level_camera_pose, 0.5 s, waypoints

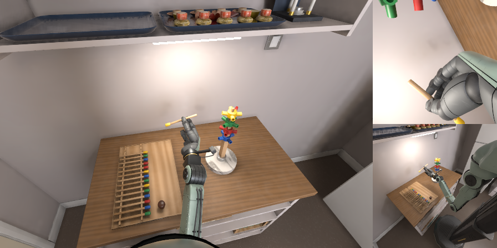R -5 509 566, -38 -51 77, 29 73 63, 5, tips 19 44 149, 31 68 150, 8 68 150, -13 51 68. Base. Head -11 43. Camera 821, 0 68 73, 100 0 0
R499627392462449577529573563005t500500500i500500500m500500500r500500500 B500500500 E500500

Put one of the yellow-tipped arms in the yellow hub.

R518616386500430571498571570000t502513496i500494498m500494498r500499500
